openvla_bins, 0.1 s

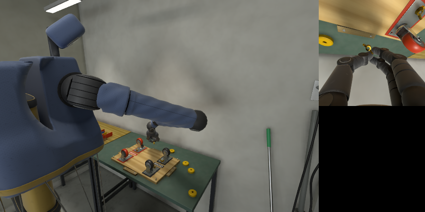R -56 325 1514, 4 61 79, -94 -24 23, 0, tips 0 -8 176, 15 8 178, -15 4 177. Base. Camera 826, -1 -97 -26

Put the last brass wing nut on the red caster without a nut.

109 130 122 122 135 138 1 128 128 128 128 128 128 128 128 128 128 128 128
